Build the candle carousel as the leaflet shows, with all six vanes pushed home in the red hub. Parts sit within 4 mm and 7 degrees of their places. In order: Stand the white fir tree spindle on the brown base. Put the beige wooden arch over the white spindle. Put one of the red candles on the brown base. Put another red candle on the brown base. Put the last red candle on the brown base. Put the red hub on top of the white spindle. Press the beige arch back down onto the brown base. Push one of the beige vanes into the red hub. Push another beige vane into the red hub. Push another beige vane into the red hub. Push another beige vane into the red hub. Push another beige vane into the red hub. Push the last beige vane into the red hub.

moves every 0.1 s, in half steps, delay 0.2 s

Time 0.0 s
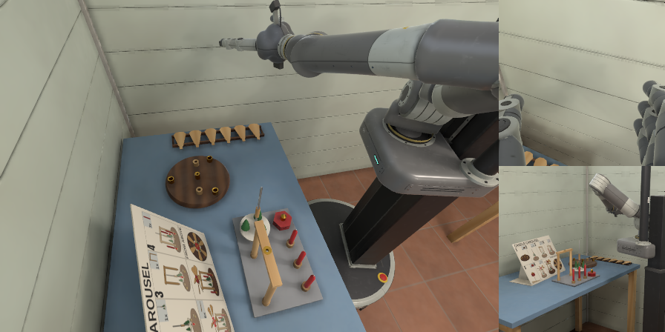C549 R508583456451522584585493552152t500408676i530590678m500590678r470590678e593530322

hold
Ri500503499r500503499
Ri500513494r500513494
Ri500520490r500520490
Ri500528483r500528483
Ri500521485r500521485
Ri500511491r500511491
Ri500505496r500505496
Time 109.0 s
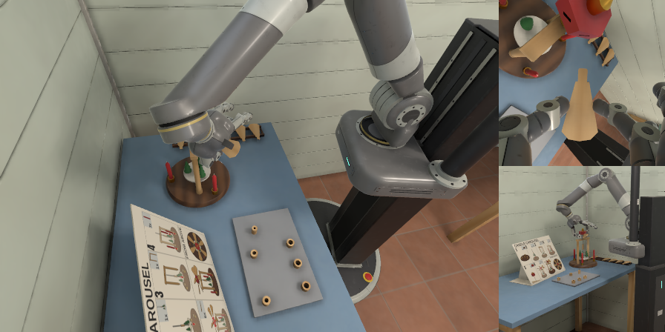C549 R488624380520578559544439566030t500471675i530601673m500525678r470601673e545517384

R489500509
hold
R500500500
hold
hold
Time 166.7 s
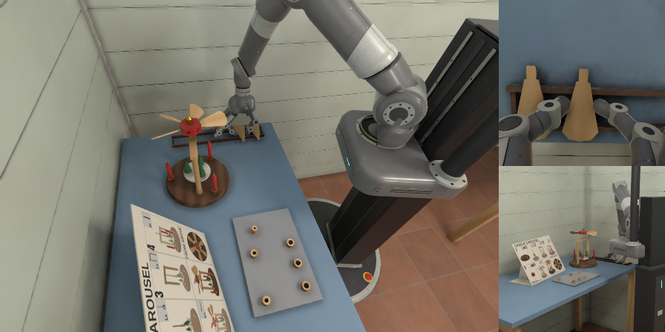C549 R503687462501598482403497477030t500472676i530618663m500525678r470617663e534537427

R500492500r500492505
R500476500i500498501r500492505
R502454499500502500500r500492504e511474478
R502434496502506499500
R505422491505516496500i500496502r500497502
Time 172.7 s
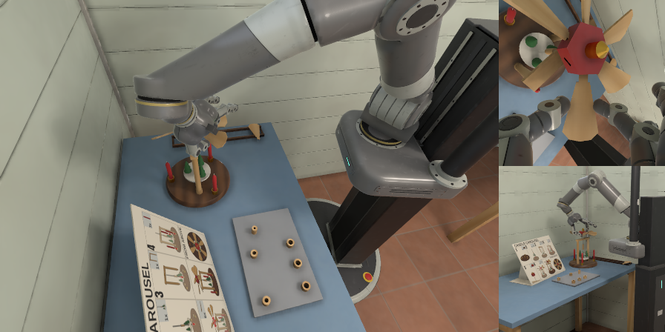C549 R479623386520582554541443571030t500472676i530600674m500525678r470600674e554522352

hold
hold
R494500505
R489500509500498500500
R492500509500494500500
R498500507501490502500
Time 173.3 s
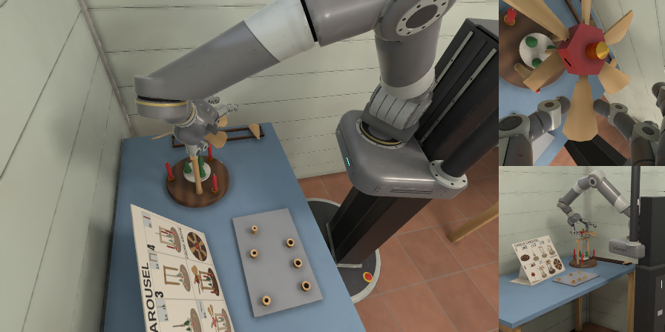C549 R479623386520582555541443571030t500472676i530600674m500525678r470600674e553522352

R505500509501484502500
R507500512500476503500
R510500515500470503500
R511500517501466502500
R510500518501464502500
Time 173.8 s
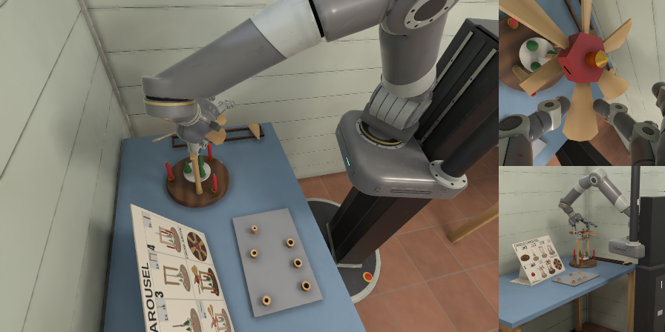C549 R478623389512581557532443576030t500472676i530600674m500525678r470600674e557519353

R507500518501464502500
R507500521503466503500
R505500519503466503500
R505500519501466502500
R504500520500464503500
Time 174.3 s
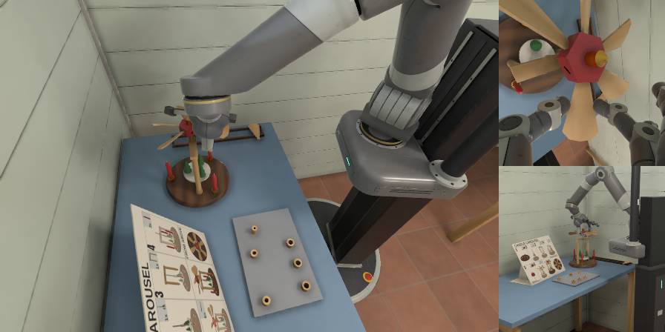C549 R480623394491581558506442581030t500472676i530600674m500525678r470600674e567511358

R501502520500464503500
R501500520501466502500
R498500520501466502500
R498500520501468502500
R500500516501472502500
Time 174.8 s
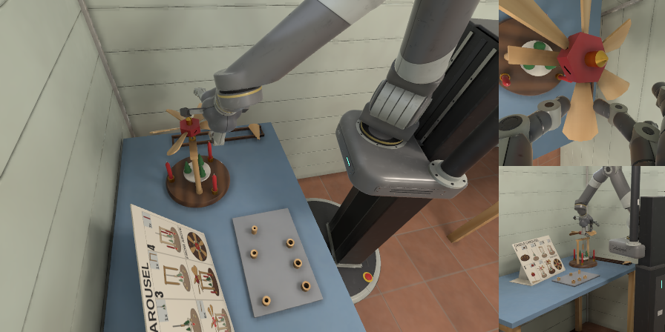C549 R480624399471580553480441578030t500472676i530600674m500525678r470600674e576504367

R498500510500478503500
R498500507500488503500
R498500504500494500500
R498500501
hold
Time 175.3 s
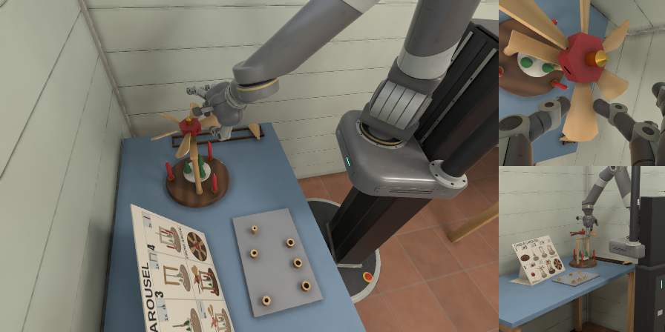C549 R479624403458579545463440571030t500472676i530600674m500525678r470600674e580501373

hold
hold
hold
Rt500503499m500496499
Rt500501500m500499500
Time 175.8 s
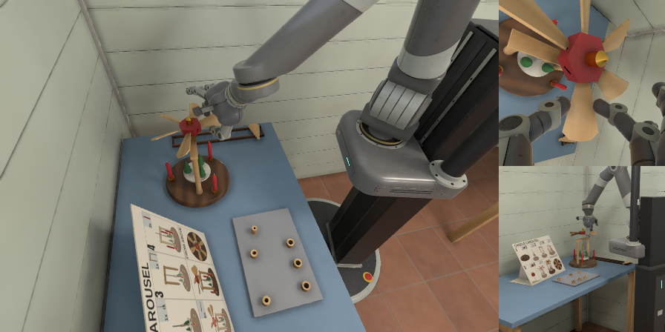C549 R479624403458579544462440571030t500472676i530600674m500525678r470600674e580501373

Rt500498500m500501500
Rt500497500m500503500
Rt500496500m500504500
Rt500495500i500507496m500505500r500507496
Ri500515491r500515490
Ri500516490r500516489
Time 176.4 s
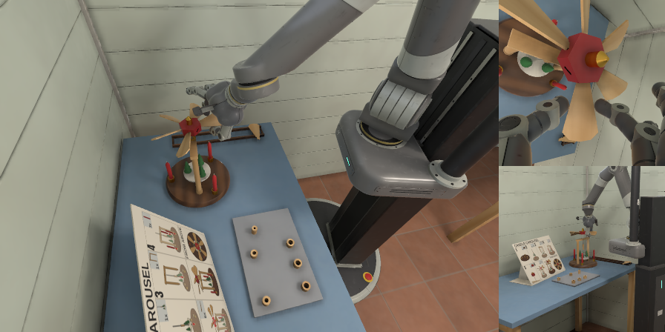C549 R479624403458579544462440571035t500470676i530600674m500528678r470600674e580501373

Ri500514490r500515489
Ri500511492r500510492
R506492495t500496500i500508494m500503500r500507494
R514476486r500504497
R522456482500498497500t500497500m500503500r500503498
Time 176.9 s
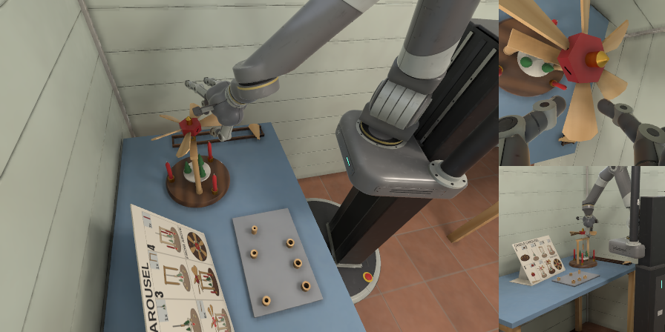C549 R479624403458579544462440571043t500466676i530620661m500532678r470620661e580501373

R525444487499494493500i500500499
R523442502497490487500
R516446523496484480500i500502498
R512454539494478474500i500503497
R510466549493476472500i500503497
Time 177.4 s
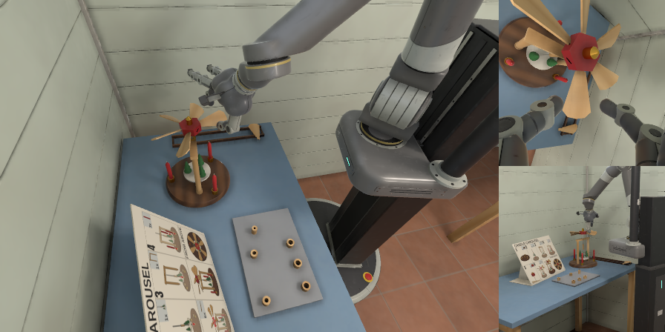C549 R485612400460582541456443569050t500462676i530621660m500535678r470625657e591497385

R513478557491476474500i500505496
R514490561488476476500
R516504567487474477500i500505496
R520520569486474480500i500503497
R522532567484476484500
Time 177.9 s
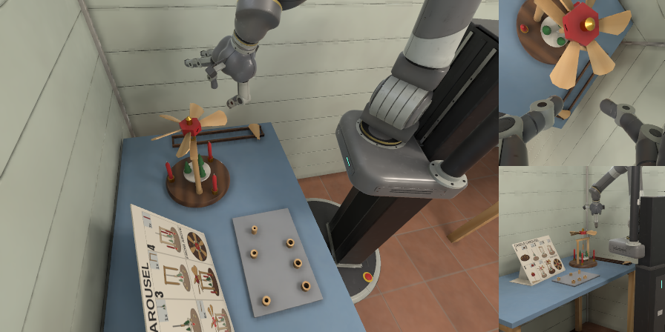C549 R489604413472592527430462560050t500462676i530622659m500536678r470625657e596496393

R524542563484476487500
R526548559484474490500
R529554557482474491500
R530560558481474492500
R530564558482474494500
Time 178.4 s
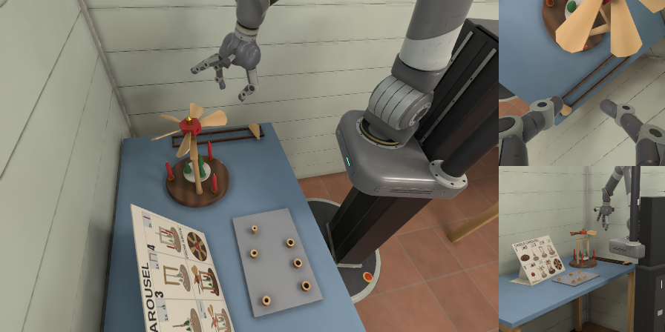C549 R495614430482598507413481545050t500462676i530625657m500536678r470625657e587498391

R532568557481474495500
R533570559481472495500
R534574560480470498500
R533578559480470498500
R534582560480470498500
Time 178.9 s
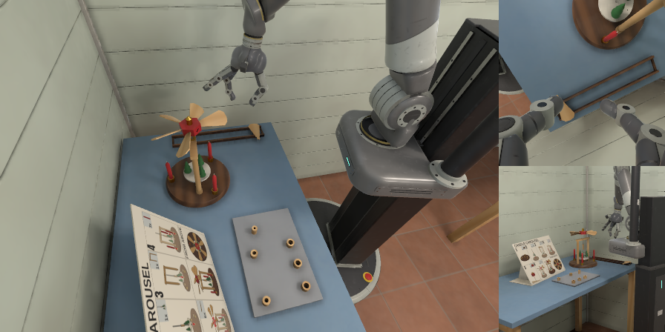C549 R504632445490598486403493524050t500462676i530625656m500536678r470625657e565505397

R533584559480470498500
R532588557483468498500
R530590555484468500500
R525592549484470500500
R522590542489476499500
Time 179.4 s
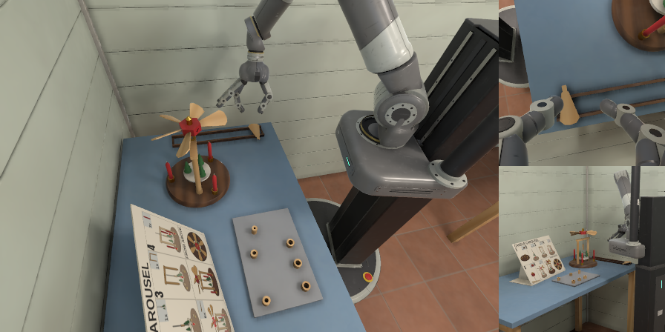C549 R513655461499594466400498495050t500462676i530625656m500536678r470625657e546521420

R514580527494486499500
R509562514498494501500
R504538505
R501516502
R500504500
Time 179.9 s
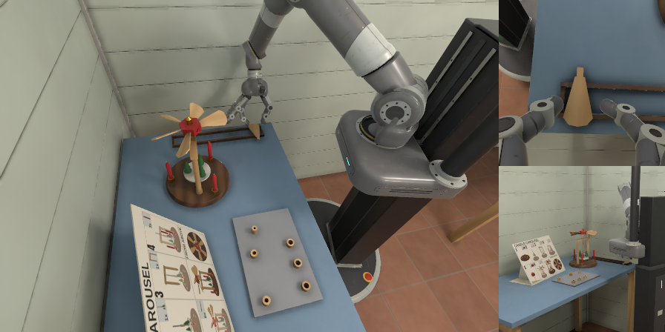C549 R518677470507590457403497477050t500462676i530625656m500536678r470625657e538541439

hold
hold
R500514500e490510498
R500526500
R497524500
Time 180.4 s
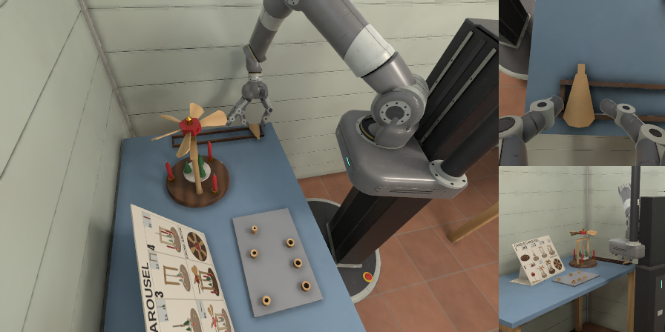C549 R518679470507590458403496477050t500462676i530625656m500536678r470625657e537542440

R492516499
R486508496
R481502495
R481500495
R482502494
